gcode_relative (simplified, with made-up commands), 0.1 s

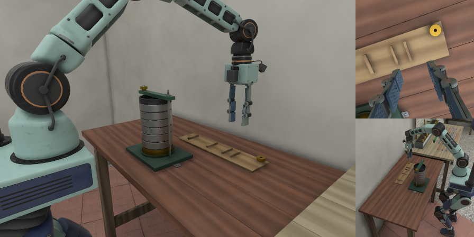R 596 -105 162, 0 0 -100, -7 -100 0, 46. Base. Camera -24 -561 373, 59 76 -27, 79 -62 -2

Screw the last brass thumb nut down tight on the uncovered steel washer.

G91 G1 X6.7 Y-10.1 Z-7.6 A0.1 B-0.1 C4.1 S46.0
